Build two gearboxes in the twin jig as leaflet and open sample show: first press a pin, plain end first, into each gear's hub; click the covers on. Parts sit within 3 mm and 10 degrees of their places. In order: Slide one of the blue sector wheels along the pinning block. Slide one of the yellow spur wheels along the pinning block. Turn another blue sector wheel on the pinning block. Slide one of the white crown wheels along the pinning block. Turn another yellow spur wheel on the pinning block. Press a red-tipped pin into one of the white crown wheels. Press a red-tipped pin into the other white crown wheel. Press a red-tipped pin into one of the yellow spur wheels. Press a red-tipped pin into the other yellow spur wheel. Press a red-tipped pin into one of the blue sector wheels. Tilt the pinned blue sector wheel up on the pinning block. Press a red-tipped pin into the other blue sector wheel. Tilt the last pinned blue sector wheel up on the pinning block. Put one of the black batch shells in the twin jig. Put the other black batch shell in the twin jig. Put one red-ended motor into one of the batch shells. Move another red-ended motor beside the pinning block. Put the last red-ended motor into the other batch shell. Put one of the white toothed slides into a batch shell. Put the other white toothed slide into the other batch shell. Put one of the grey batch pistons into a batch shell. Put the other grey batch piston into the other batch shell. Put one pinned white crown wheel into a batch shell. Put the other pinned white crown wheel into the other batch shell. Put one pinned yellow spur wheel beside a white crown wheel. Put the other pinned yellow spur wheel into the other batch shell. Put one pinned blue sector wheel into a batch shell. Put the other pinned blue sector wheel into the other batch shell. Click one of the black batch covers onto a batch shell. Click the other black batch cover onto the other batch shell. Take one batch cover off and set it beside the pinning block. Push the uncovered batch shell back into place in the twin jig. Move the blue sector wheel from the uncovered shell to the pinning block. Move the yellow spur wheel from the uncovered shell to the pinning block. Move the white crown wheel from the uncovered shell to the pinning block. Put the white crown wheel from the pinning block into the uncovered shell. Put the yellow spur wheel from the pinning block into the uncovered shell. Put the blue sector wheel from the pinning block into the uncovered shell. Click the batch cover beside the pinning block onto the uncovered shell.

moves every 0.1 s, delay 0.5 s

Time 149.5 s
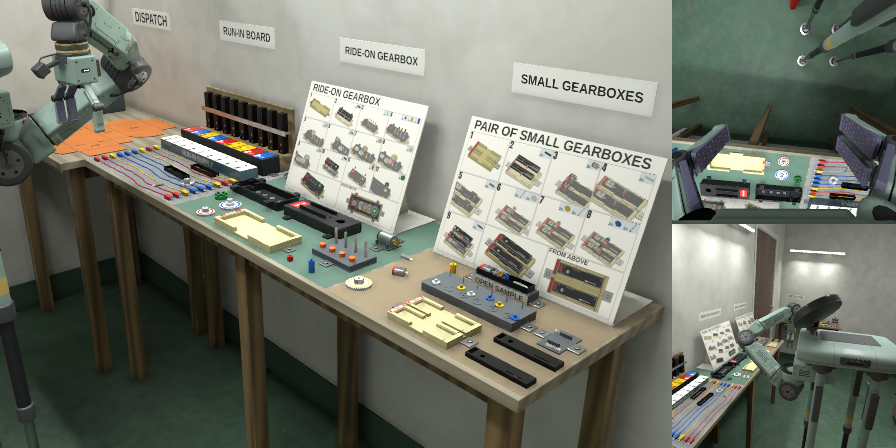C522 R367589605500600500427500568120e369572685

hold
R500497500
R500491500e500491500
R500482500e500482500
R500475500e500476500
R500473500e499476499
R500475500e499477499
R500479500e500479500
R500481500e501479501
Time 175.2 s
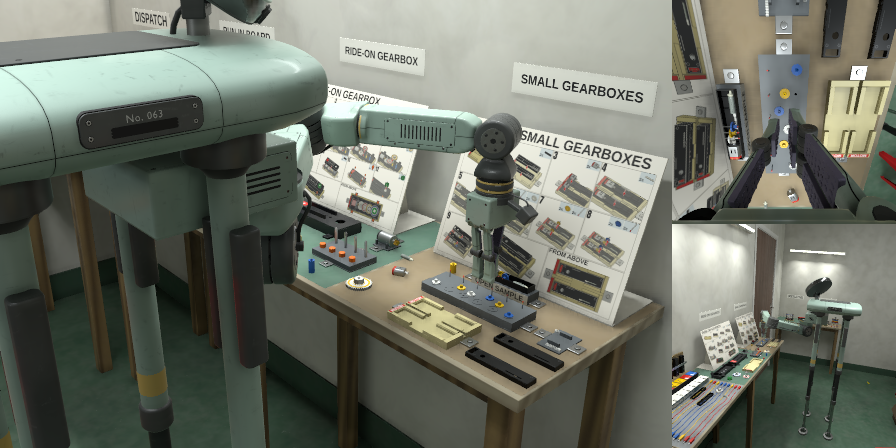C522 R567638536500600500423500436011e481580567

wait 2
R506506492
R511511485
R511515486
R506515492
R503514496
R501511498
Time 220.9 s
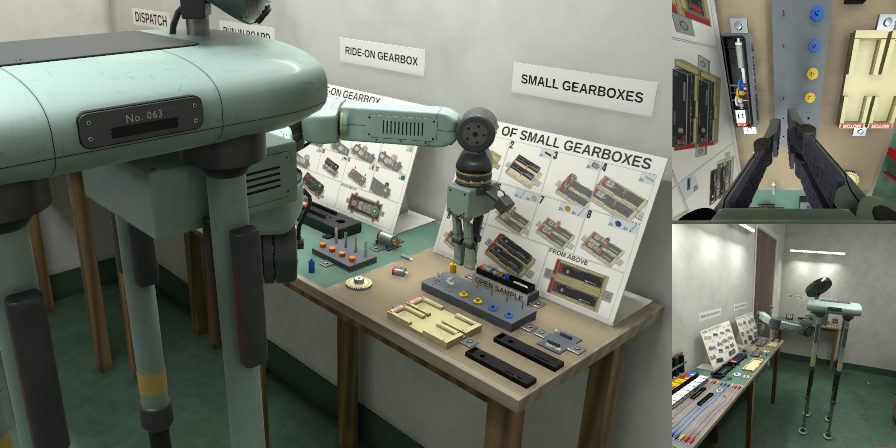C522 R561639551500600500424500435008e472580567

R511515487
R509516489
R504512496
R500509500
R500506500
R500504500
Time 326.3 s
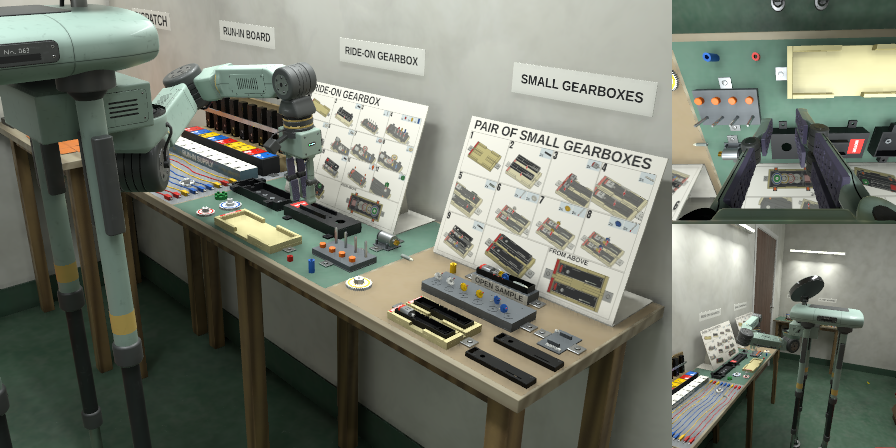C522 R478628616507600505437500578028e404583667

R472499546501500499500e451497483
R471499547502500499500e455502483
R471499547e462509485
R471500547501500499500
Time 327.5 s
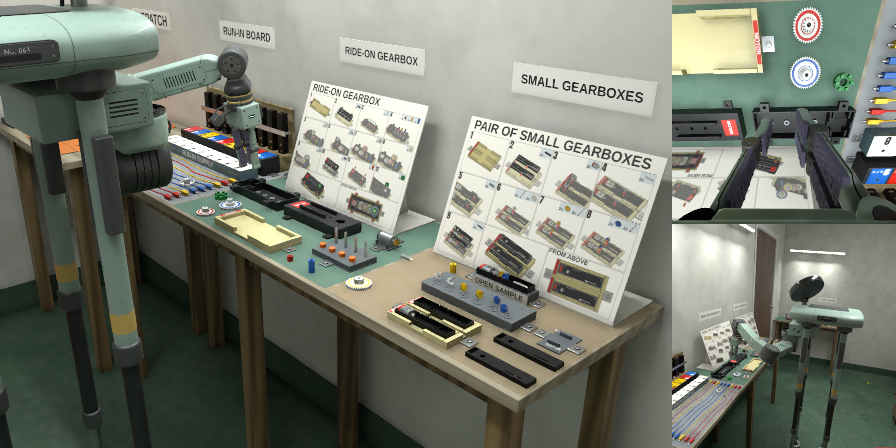C522 R442627675511599508438501578028e350592653

R516505546502500499500
R513504537502500499500
R509503525
R506501512
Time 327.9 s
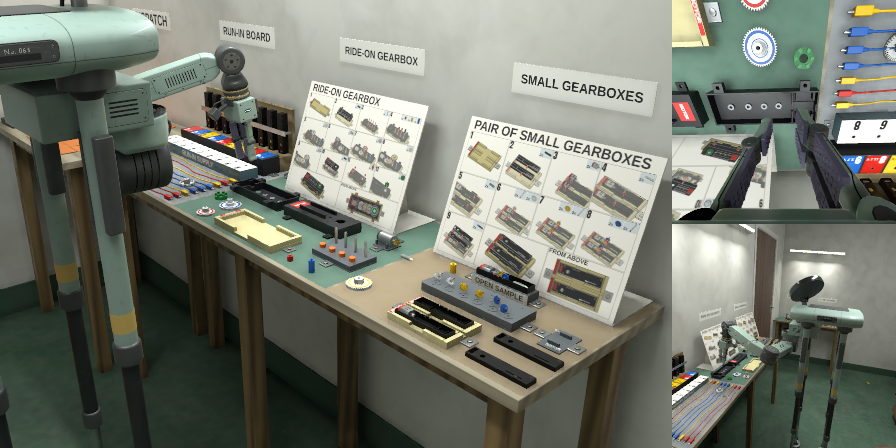C522 R441628696512599509438501579028e355594656

R504500504
hold
hold
hold
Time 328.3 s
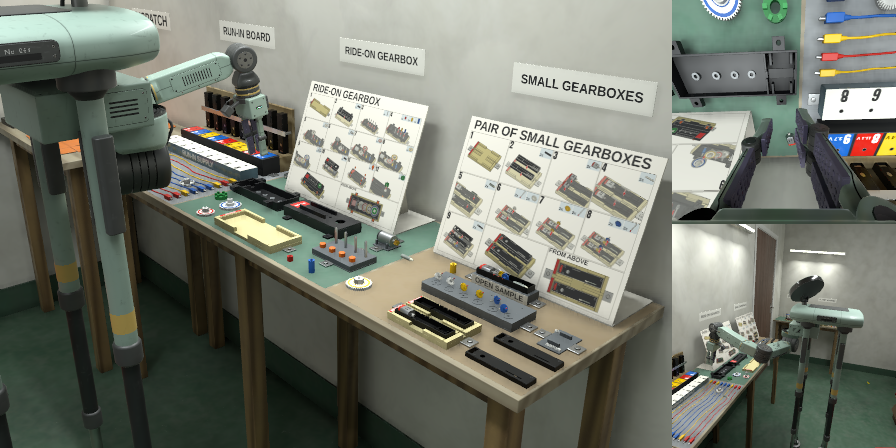C522 R446630712513599510438500579028e363594661

hold
hold
R507502506501497499500
R515504513501494499500
R524507521502490499500
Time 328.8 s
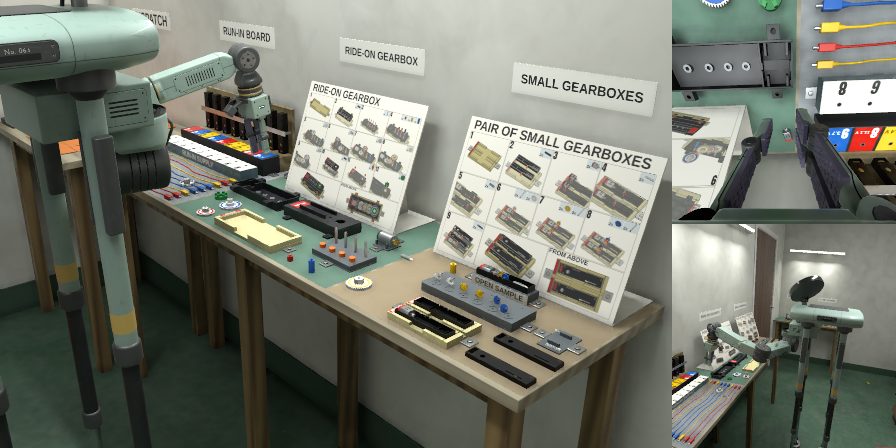C522 R447630713513598511438500579028e364594661

R529509526502487498500
R528515526503487497500
R523520521503488497500
R514520514502491498500
R508517508502495499500
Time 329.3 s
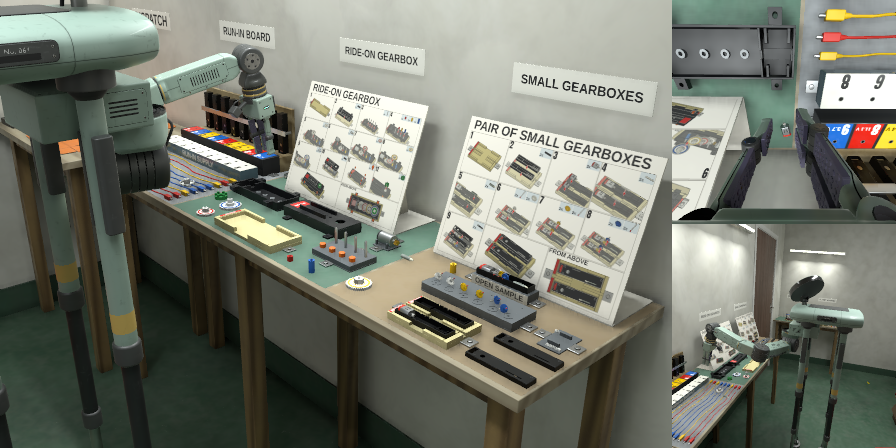C522 R452631718514598513432499573028e369593663

R503509503502498499500
hold
hold
hold
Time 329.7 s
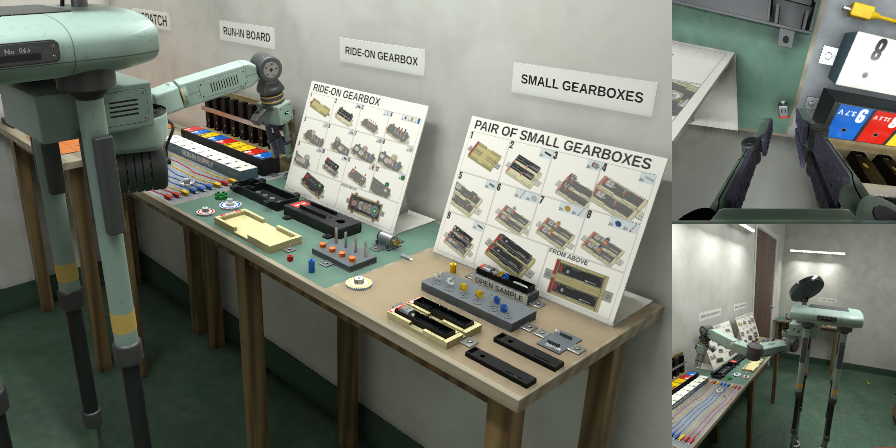C522 R462639727514597518421500561028e379596666

R501508501
R501514502
R502518503
R502517504
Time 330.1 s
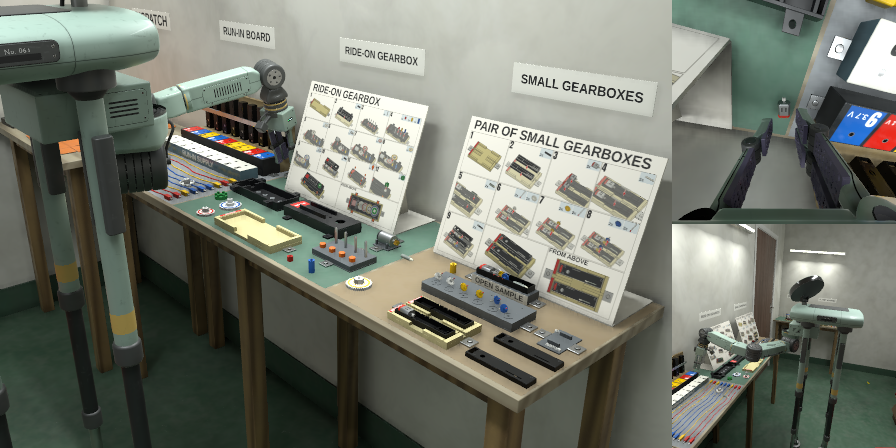C522 R462641728514597520420500559028e379597666

R502515503
R502512502
R501509502
R501507501
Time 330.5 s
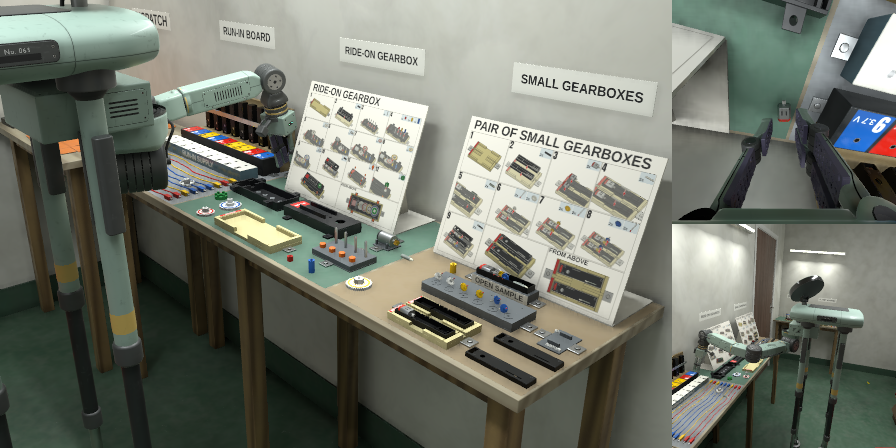C522 R463646728515597520420500559028e379599667

hold
hold
hold
R500500501499500500483
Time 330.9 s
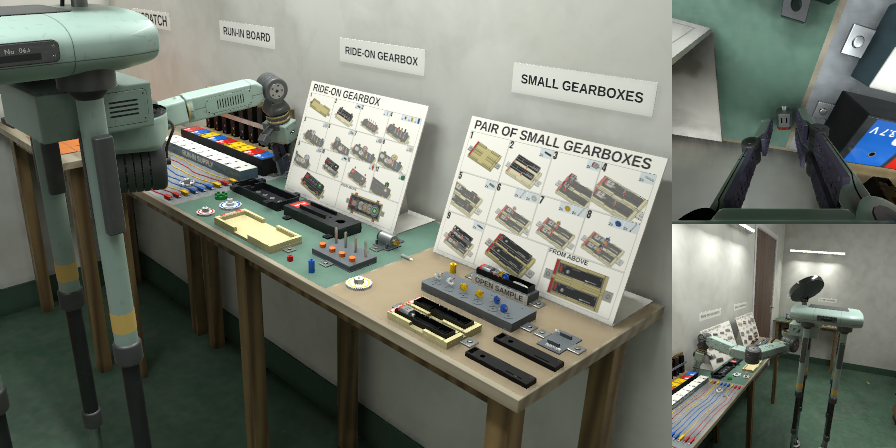C522 R464651729514597520420500560028e380602667

hold
R500500500500500500500
hold
hold
hold
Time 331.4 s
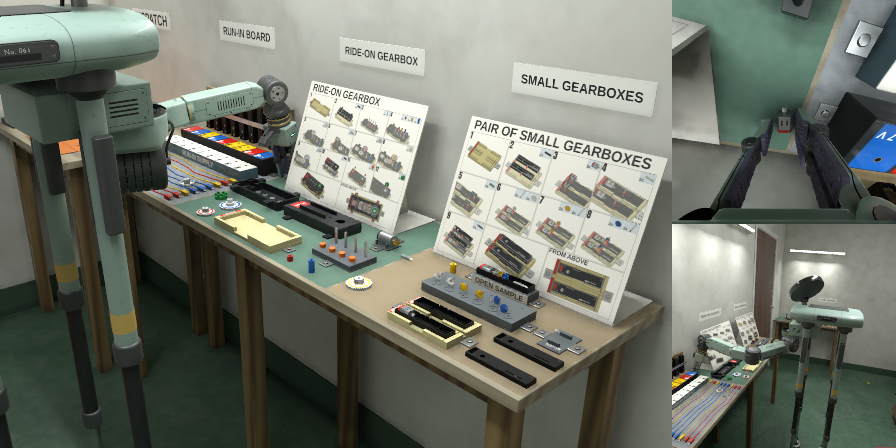C522 R464652729514597520420500560028e380602667

hold
hold
hold
hold
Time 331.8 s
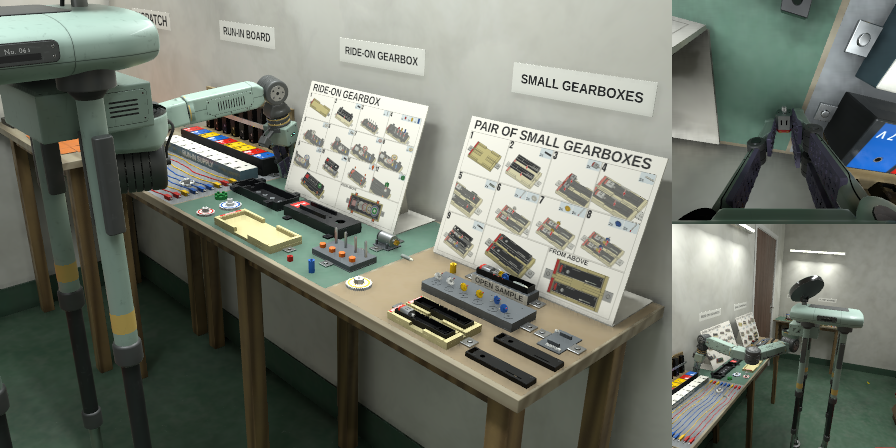C522 R464652729514597520420500560019e380602667

R498485497
R494471492
R483464483e481487495
R473469473
R466478466
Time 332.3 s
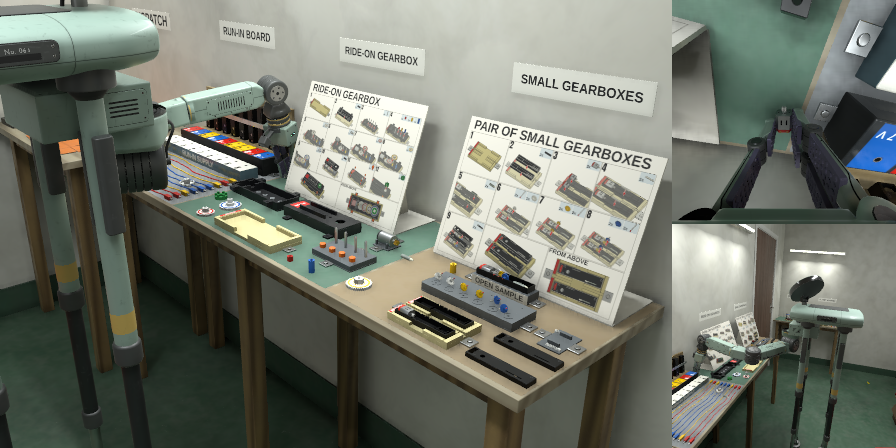C522 R464652730514597520420500560018e380602667

R463485462
R462488460
R465489458498499500500
R475490453498495501500
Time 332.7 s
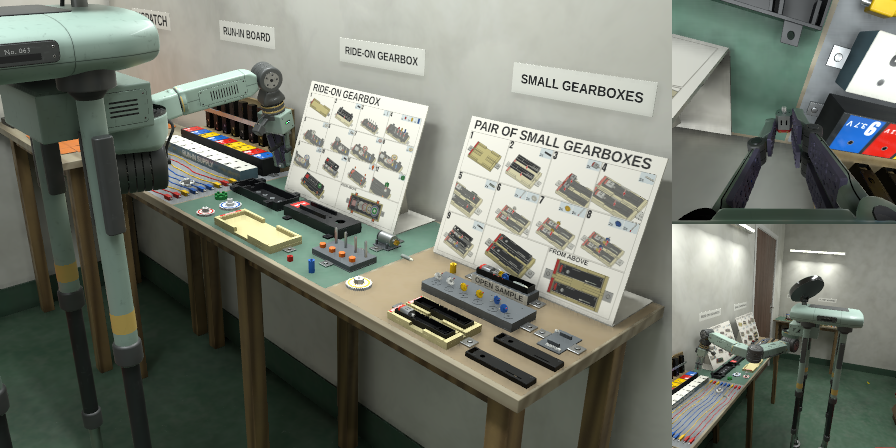C522 R457639723515597520420500559018e372598665

R485492448498490501500e479498486
R496493445497488501500e487495491
R503494444497488500500e495491495
R511495444497488501500e504489502
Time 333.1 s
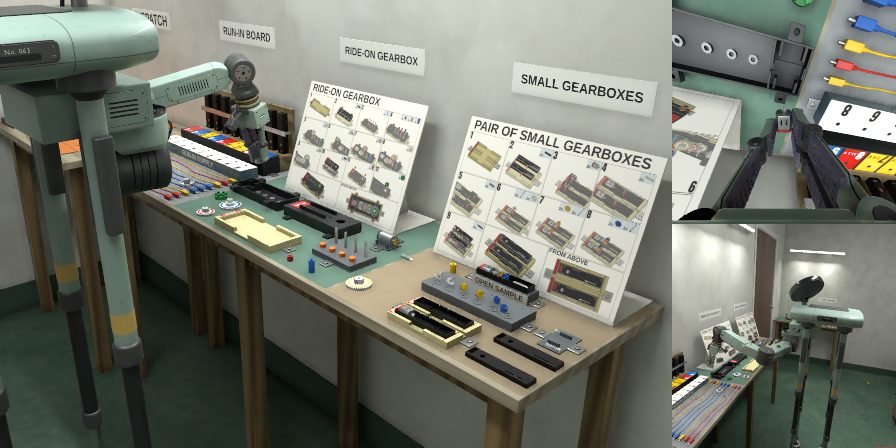C522 R442633706515597520419500559018e354596656

R517497446498488501500e512486507
R525499450498488500500e523485513
R531501453498488500500e532483517
R534501454498488500500
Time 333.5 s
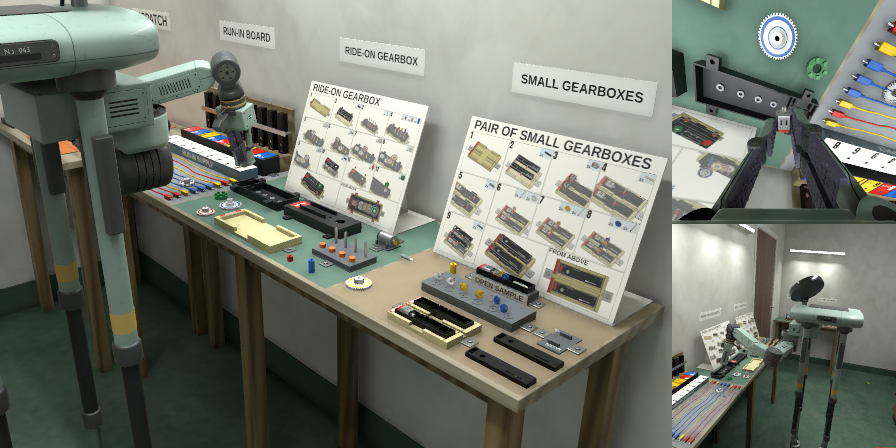C522 R439630684511597520411501546018e347593651

R535501453498488500500
R535501454498488500500
R535502454499488500500
R535502455499488500500
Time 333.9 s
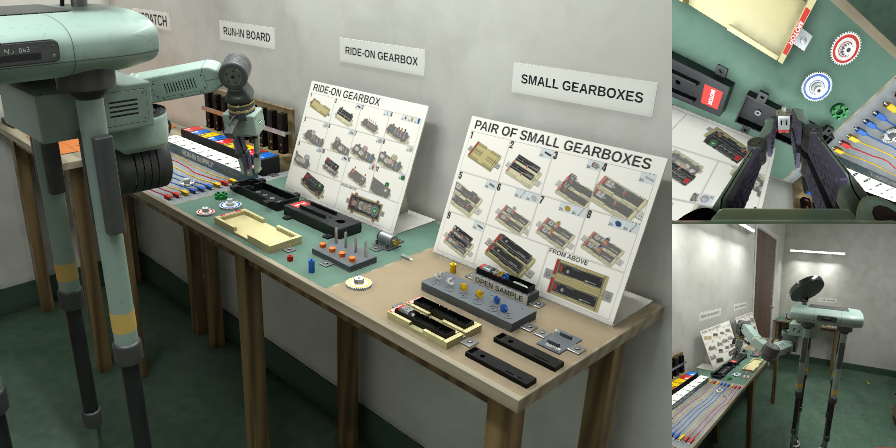C522 R448629663507598520405501530018e356587656

R534501455499488500500
R534501456499488500500
R535501455499488500500
R534501455500488500500
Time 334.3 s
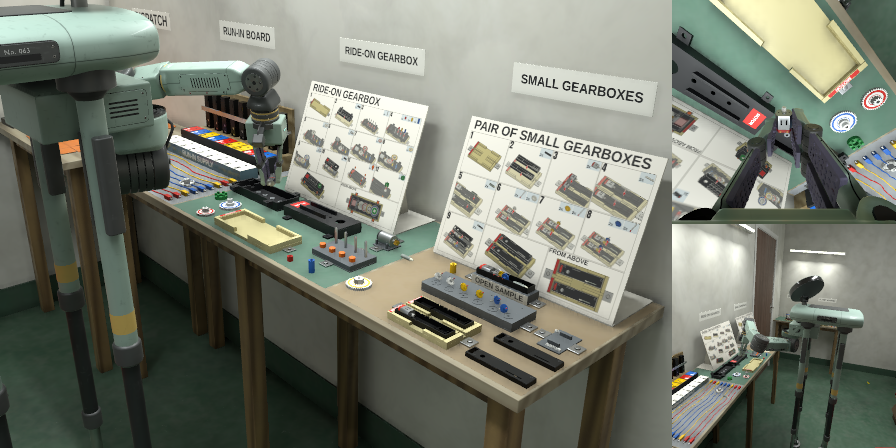C522 R463630644503598520401500512018e377578663

R534501454500488500500e564490488
R536501454500488499500e567505488
R535501455500488500500e563508485
R534501456500488500500
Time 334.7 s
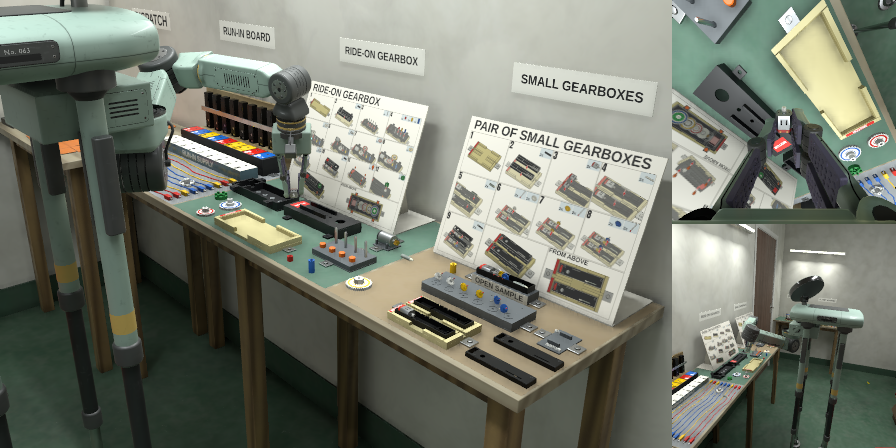C522 R477631625498598519400499495018e403569663

R533501456501488500500
R533501456501488499500
R534502455500488500500
R535504456500488500500
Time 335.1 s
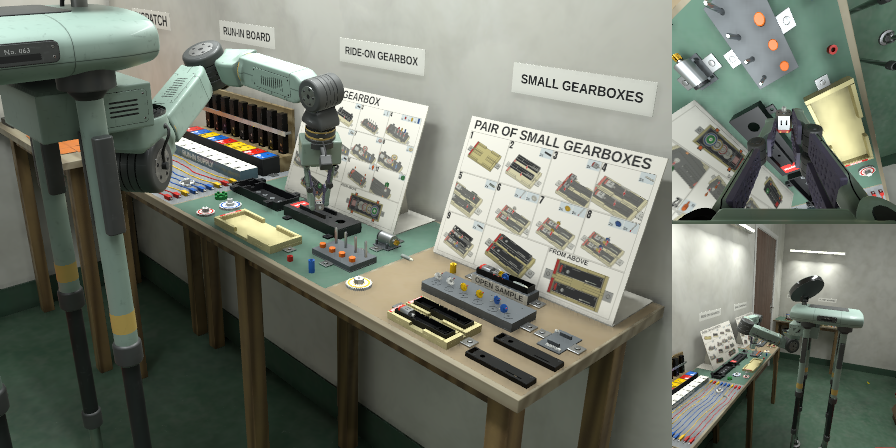C522 R492631606494598519403499477018e431568657

R534508457501488499500
R531517460501488499500
R530526463501489500500
R527534467501489500500
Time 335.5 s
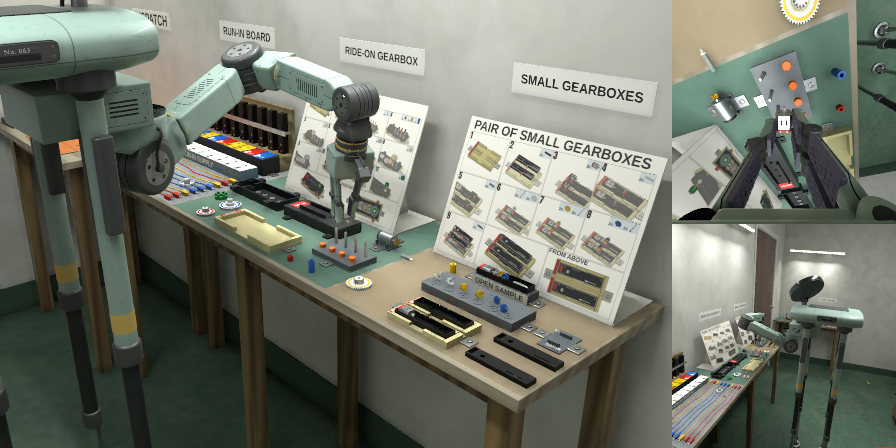C522 R506632587490598519408499460018e453566644

R523535473501490499500
R515530483501492499500
R507523493
R502514499500498499500
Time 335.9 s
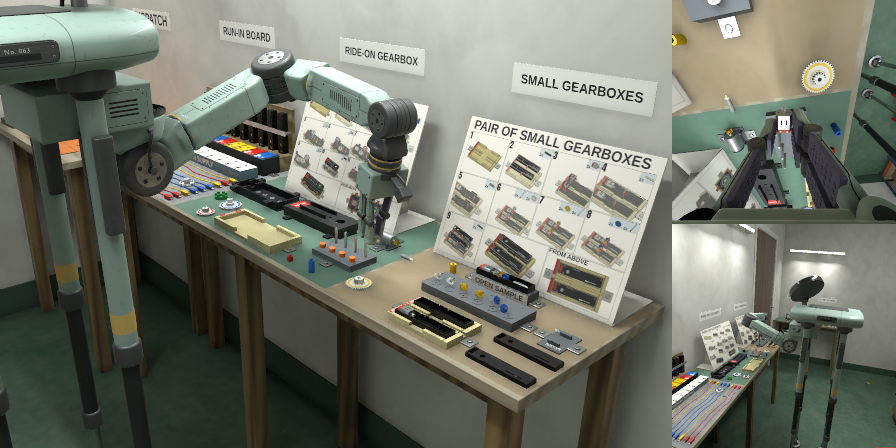C522 R519638570486597519416499445018e470570628

R501507500
hold
hold
hold
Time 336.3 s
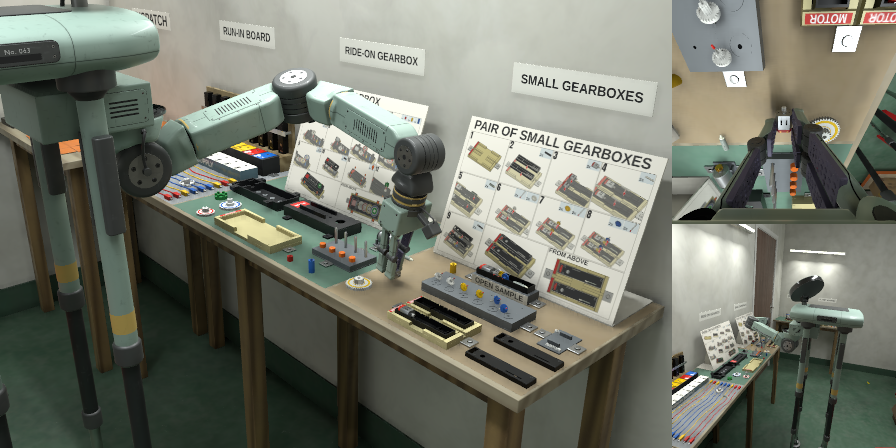C522 R526650562484597519423500436018e478578618

R500500501500500500510
hold
hold
hold
hold
